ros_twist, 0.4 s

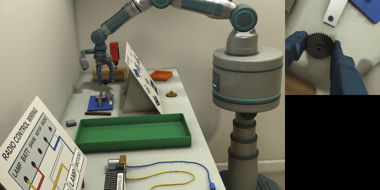R 756 -93 50, 3 2 -100, 94 35 4, 48. Base. Camera 548 1839 657, 0 -94 -34, -100 2 -5

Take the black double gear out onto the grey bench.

twist: {linear: {x: 0.000, y: -0.028, z: -0.084}, angular: {x: 0.03, y: -0.01, z: 0.06}}
gripper: {position: 0.038}
cmd_vel: {linear: {x: 0.000, y: 0.000}, angular: {z: 0.000}}
